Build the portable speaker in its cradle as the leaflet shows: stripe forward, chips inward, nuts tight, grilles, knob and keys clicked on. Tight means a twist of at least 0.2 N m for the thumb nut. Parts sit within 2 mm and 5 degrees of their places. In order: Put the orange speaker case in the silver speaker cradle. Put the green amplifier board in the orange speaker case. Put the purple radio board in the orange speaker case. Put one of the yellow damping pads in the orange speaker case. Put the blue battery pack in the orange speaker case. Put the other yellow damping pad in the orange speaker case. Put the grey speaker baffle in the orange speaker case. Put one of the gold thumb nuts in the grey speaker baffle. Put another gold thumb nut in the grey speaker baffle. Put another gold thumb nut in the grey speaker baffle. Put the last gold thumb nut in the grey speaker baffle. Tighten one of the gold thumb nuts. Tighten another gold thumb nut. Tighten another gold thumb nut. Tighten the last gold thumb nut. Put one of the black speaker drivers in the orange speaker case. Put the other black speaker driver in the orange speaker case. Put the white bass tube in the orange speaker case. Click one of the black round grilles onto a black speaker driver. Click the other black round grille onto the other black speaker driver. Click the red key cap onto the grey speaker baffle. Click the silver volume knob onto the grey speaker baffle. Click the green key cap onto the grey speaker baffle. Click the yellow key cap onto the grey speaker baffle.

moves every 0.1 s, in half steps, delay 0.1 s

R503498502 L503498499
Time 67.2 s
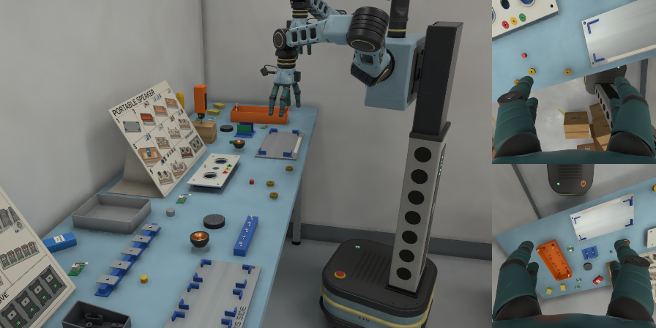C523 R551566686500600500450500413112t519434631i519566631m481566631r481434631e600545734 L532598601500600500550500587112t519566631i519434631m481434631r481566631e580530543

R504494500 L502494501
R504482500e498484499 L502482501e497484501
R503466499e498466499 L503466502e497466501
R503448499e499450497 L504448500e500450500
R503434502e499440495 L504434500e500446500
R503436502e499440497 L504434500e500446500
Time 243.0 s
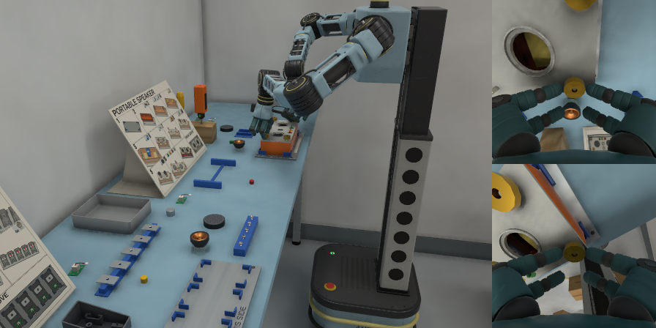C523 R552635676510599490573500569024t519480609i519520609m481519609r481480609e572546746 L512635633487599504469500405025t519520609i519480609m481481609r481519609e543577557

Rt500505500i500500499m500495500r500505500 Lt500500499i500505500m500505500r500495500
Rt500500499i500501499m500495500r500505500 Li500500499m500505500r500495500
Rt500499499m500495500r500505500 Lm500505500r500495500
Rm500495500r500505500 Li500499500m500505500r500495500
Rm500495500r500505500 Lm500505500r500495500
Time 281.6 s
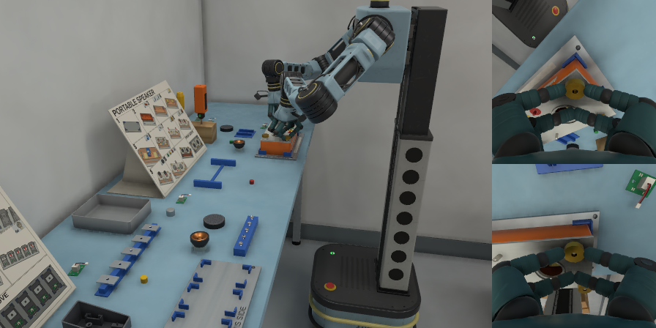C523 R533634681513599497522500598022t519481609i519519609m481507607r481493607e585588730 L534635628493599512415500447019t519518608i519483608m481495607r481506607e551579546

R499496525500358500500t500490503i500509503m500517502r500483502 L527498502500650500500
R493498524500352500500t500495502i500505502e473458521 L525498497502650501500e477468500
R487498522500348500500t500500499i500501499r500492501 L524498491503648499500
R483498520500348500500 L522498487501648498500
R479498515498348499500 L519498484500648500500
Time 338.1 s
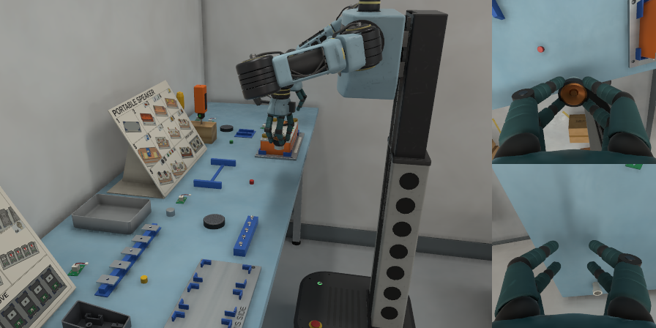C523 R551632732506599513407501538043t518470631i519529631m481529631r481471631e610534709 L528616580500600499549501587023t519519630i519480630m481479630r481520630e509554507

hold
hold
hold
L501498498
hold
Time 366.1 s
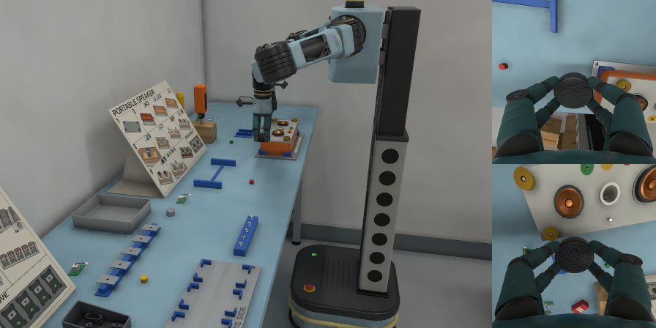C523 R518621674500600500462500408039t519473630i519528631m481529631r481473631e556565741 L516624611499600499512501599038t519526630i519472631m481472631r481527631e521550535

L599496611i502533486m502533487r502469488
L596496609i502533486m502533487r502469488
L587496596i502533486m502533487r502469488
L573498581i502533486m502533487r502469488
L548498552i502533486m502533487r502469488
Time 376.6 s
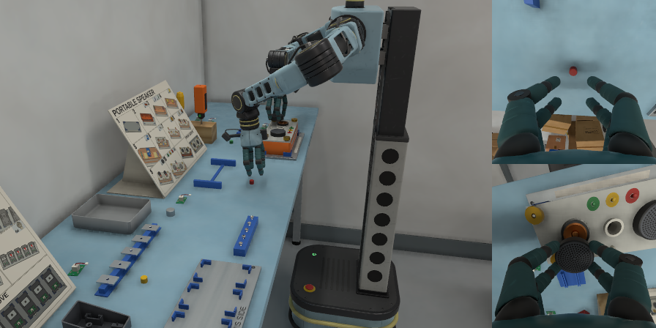C523 R531625672500600500463500407039t519473630i519528631m481529631r481473631e559568742 L508637565514599499512500599035t519525632i519474631m481474631r481526632e546546516

Ri502468487m502468488r502532487 L508544498t500498499i500502499m500503499r500497499
R515508495i502468487m502468488r502532487 L505540499499502502500
R505514499i502468487m502468488r502532487 L504534500i500502500m500502500e482506510
R504516500i502468487m502468488r502532487 L502524501
R503512502i502468487m502468488r502532487 L502514501
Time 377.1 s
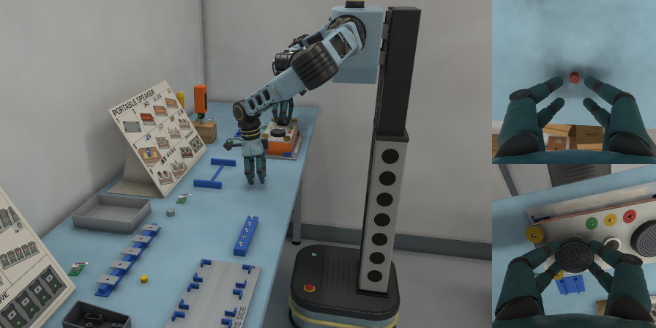C523 R536627669500600501463501407039t519473630i519528631m481529631r481473631e560570742 L509645565514599498513500599028t519522630i519477630m481477630r481522631e544549517

Ri502468487m502468488r502532487 L502506501500500500500t500501501i500499501m500499501r500501501
Ri502468487m502468488r502532487 Lt500500501i500501500m500501500r500499500
Ri502468487m502468488r502532487
Ri502468487m502468488r502532486 Lr500498500
Ri502468487m502468488r502532486 Lm500502500
Ri502468487m502468488r502532487
Ri502468487m502468488r502532487 L502502501t500497499i500506499m500506499r500494499
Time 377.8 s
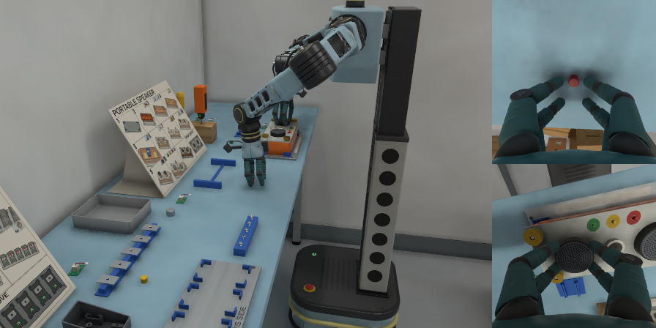C523 R536629669500600500463500407039t519473630i519528631m481529631r481473631e560571742 L509646565513599498513500599027t519521631i519478630m481479631r481521631e543549518

Ri502468487m502468488r502532487 L500498504t500494499i500510498m500509498r500491498
Ri502468487m502468488r502532487 L499498506r500491497
Ri502468487m502468488r502532487 Lt500494499i500508498m500507498r500493498
Ri502468487m502468488r502532487 L500496504t500495499i500506499m500505499r500494499
Ri502468487m502468488r502532487 Lt500497500i500504500r500497500
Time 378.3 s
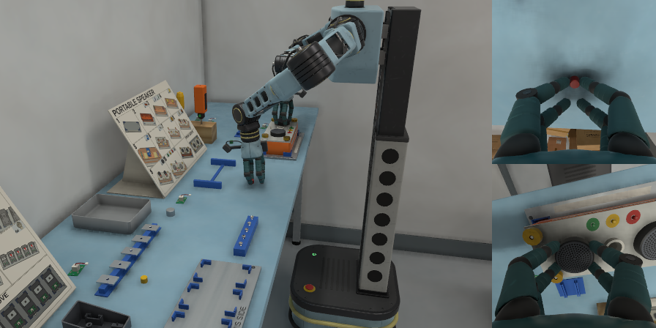C523 R536629669500600500463500407039t519473630i519528631m481529631r481473631e560571742 L508646566514599498513500599012t519515630i519487629m481488629r481511628e542549518

Ri502468487m502468488r502532487 Lt500499500i500501501m500499501r500501501
Ri502468487m502468488r502532487
Ri502468487m502468488r502532487 Lt500498500i500502500m500499501r500501501
Ri502468487m502468488r502532487 Li500503499
Ri502468487m502468488r502532487
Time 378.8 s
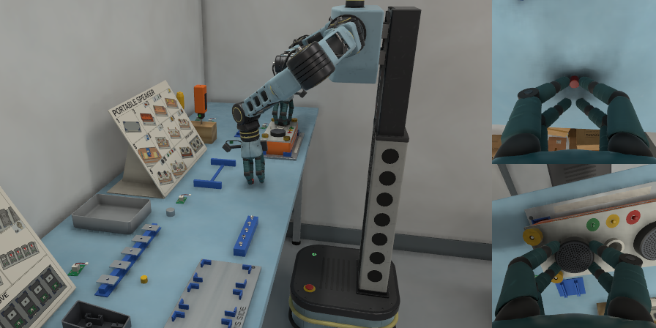C523 R536629669500600500463500407039t519473630i519528631m481529631r481473631e560571742 L508646566514599498513500599011t519514630i519486630m481488629r481511629e542549518

Ri502468487m502468488r502532487 Lm500501500
Ri502468487m502468488r502532487 Li500504499r500499500
Ri502468487m502468488r502532487
R502500501i502468487m502468488r502532487
R502504501i502468487m502468488r502532487 Lt500497499
R502508501i502468487m502468488r502532487
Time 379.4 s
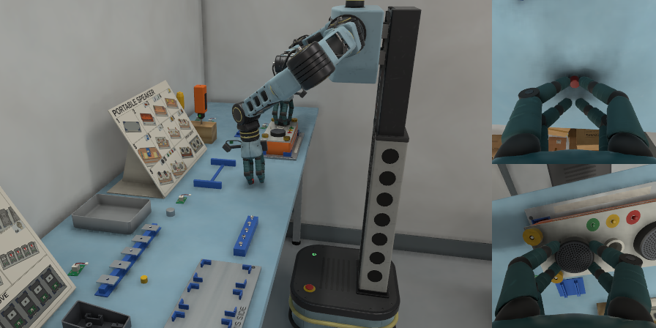C523 R536629669500600500463500407039t519473630i519528631m481529631r481473631e560571742 L508646566514599498513500599011t519514631i519487630m481489629r481510629e542549518

R502512501i502468487m502468488r502532487
R502514501i502468487m502468488r502532487
Ri502468487m502468488r502532487
Ri502468487m502468488r502532487
Ri502468487m502468488r502532487
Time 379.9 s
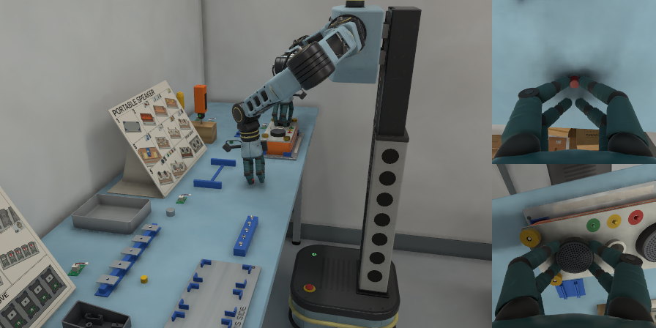C523 R536630669500600500463500407039t519473630i519528630m481529631r481473631e561571741 L508646566514599498513500599011t519514630i519487630m481489629r481510629e542549518

Ri502468487m502468488r502532487
Ri502468487m502468488r502532487
Ri502468487m502468488r502532487
Ri502468487m502468488r502532487
Ri502468487m502468488r502532487
Rt499513497i503476492m503476493r503524492
R503502502t499509499i503482495m503482496r503518495
R503496502t499506499i503486496m503487497r503513496
R503492502t499505500i502490498m503490499r503510498
R503490502t500503499i502492498m502493499r502508498
Ri501494499m502494499r502506498
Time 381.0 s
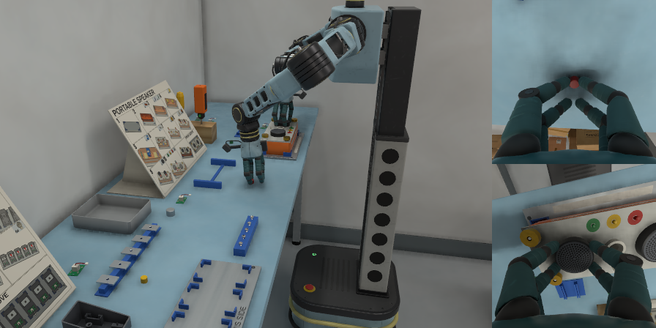C523 R536630669500600500463500407040t519472631i519529630m481530631r481472631e561571741 L508646566514599498513500599010t519514630i519487630m481489629r481510629e542549518

R502492501t500502499i501495499m502495499r501505499
Ri501496500m502496500r501504500
Rt500501500i501496500m501496500r501503500
Ri501497499m501497499r501503499
Ri501497499m501497499r501502499
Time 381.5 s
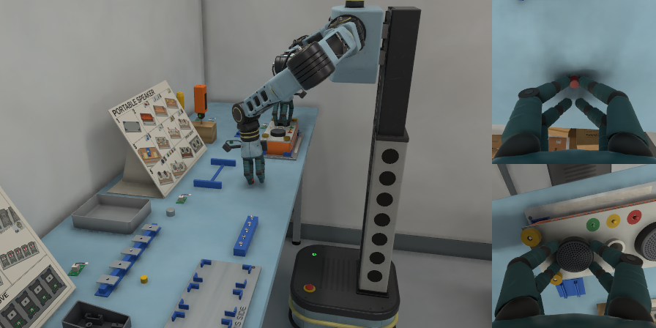C523 R536629669500600500463501407043t519471631i519530631m481531631r481471631e560571741 L508646566514599498513500599010t519514630i519487630m481489629r481510629e542549518

Rt499501500m501497499r501502499
Rm501497500r501502500
Ri500498500m501497500r501502500
Rt500501500m501498500r501502500
Rm501498500
hold
hold
Rr501502500
Rr501502500
Rm501497499
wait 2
Rt500501500i500499500m500499500r500501500 L502480501
R502494501t500501500i500501500m500500501r500501500 L502456504
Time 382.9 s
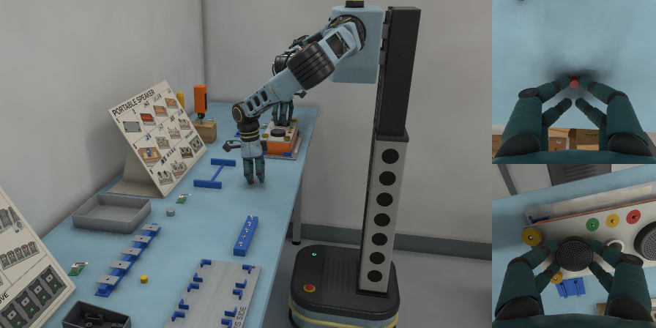C523 R536629669500600500463501407044t519471631i519530631m481531631r481470631e560571741 L508646566514599498513500599010t519514630i519487630m481489629r481510629e542549518

R501478503t500498500i500502500m500503500r500498500 L503424518500498500500
R492462509499498502500t500495500i500504500m500504500r500496500 L502400536500496500500
R469464528500494507500t500493500i500505500m500505500r500493500 L503390558500494500500i500506498m500502500r500499500
R441476548503490514500t500495500m500503500r500495500e505464526 L502394578500490500500i500507497m500503499r500498499
R420490564504486516500 L501418603498488499500t500496499i500508497m500503499r500497499
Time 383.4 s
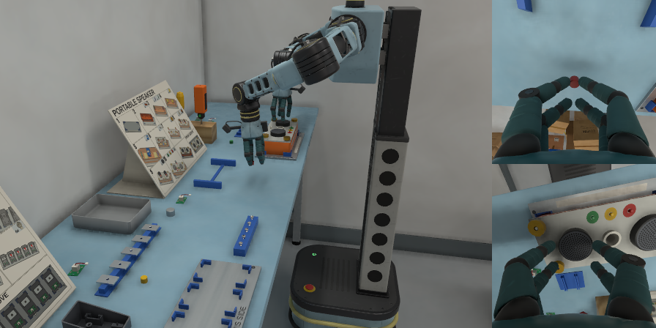C523 R533624671498600500464500407053t519465631i519534631m481535632r481466632e560569743 L508629572513599499511500599010t519514630i519487630m481490629r481509629e544546517

R414498570506484518500 L499446621498486499500m500503499r500496499
R426514561504486516500 L501470634498486499500t500495499i500509497m500503499r500496499e402512569
R444526546504488512500 L504486640500484500500i500508497m500503499r500497499e400516585
R469524528 L515494642502484501500t500494498i500509497m500503499r500497499e407516589
L528498640502482501500t500493498
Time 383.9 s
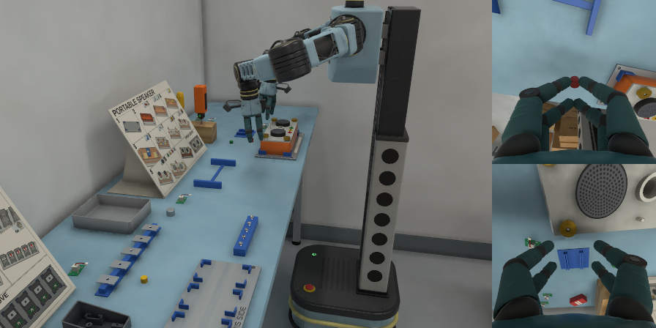C523 R518626683488599503473499404056t519464631i519536631m481536632r481464632e563564747 L508621597514599499501501600009t519514631i519488630m481493629r481506629e529547526

R498506503 L546498633502482501500
R502502501501500503500 L564498627502482501500
R503500499 L581498617503482499500
L595498606503484499500
L606498596503484499500
